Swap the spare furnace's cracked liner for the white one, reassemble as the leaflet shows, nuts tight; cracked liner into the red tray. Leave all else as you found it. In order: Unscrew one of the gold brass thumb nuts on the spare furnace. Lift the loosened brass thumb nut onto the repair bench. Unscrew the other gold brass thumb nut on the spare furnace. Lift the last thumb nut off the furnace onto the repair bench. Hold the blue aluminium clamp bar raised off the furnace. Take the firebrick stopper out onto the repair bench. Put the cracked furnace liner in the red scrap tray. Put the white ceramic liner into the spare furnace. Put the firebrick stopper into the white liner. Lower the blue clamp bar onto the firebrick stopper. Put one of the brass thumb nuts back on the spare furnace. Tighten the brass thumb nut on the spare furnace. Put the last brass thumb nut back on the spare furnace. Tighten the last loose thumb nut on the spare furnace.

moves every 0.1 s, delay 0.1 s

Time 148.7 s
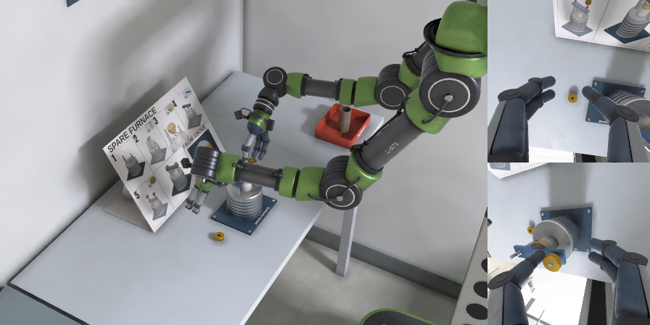C540 R511831649483594470546534582066t500455645i512538646m488537646e612772657 L475835602473596510540502592040t500529645i512472647m488472647e567775556

R528498504t500505500 L517514498500479491500
R529499489t500505500 L515515497500478491500
R526501475t500503500 L515516497500477491500
R513502468t500498501 L515516497500477491500
R498500470t500495501 L514516497501477491500
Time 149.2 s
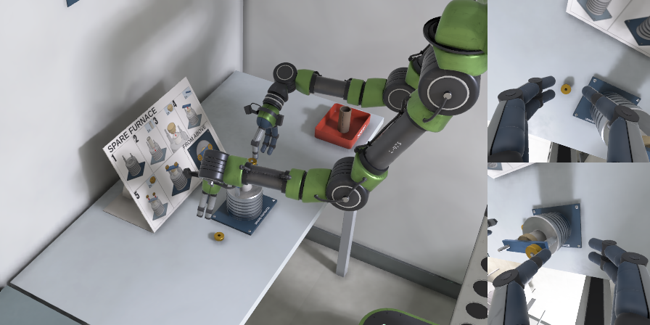C540 R520831650483594470547534581053t500467645i512538646m488537646e621777654 L481841601483599503512499599040t500529645i512472647m488472647e571777556

R483500479t500491501 L513517498501478490500
R473500492t500490501 L512519498501478490500
R470500508t500490501 L511519498500479491500
R474498522t500494500 L510521499500481492500
R489499529t500500499 L508523500500486494500
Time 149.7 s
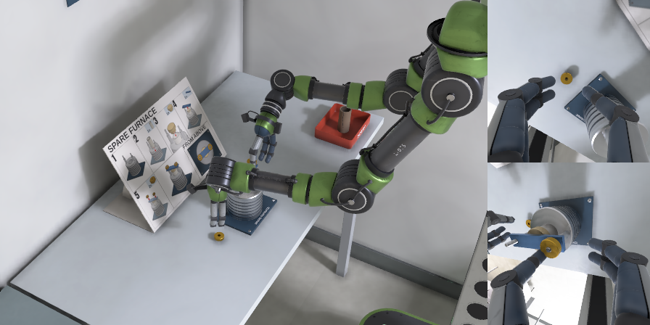C540 R514831644483594470546534582066t500455646i512538646m488537646e613773655 L486848599496600501481499598040t500529645i512472647m488472647e573778556

R505498527t500503500 L507521500500491497500
R519498518t500505500 L506514500
R527498505t500506500
R529499489t500506500
R526501475t500504500
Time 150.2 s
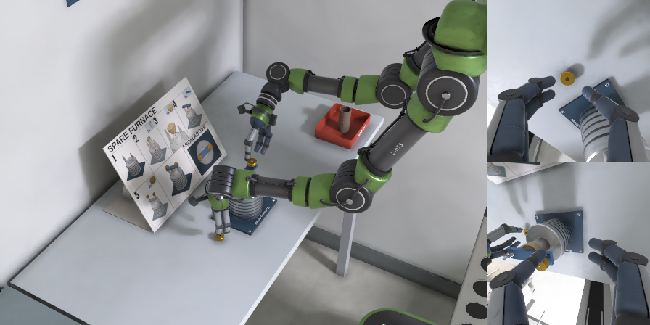C540 R514831653482594471547534581062t500458646i512538646m488537646e615774657 L488855600500600500471500596040t500529645i512472647m488472647e573778556

R514502468
R497500468t500495500
R479500473t500491501
R468500479t500489501
R471499488t500489501 L499501500
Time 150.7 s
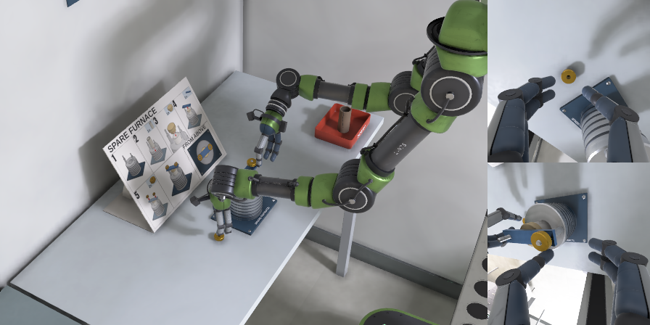C540 R519831642484594470546534582056t500465645i512538646m488537646e618776653 L488854600500600500471500596040t500529645i512472647m488472647e573778556

R482499495t500494500
Rt500501500
hold
Rt500504499
Rt500502499
